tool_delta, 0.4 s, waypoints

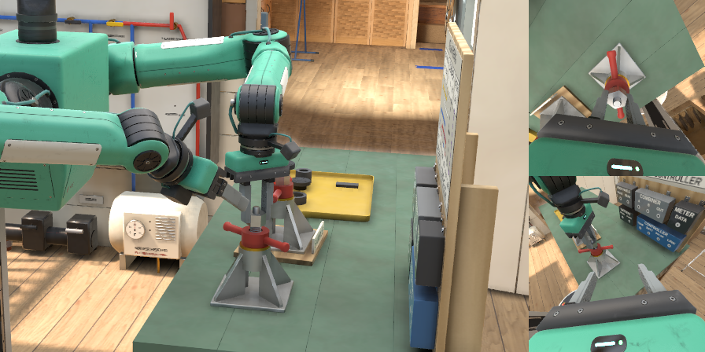R -57 424 1332, 52 58 63, 77 0 -64, 78. L 1 526 1551, 1 100 1, -87 1 -50, 32. Camera 1559, 1 28 96, 100 -3 0

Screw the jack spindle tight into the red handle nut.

R500500500500498499500 L501501505500500605487
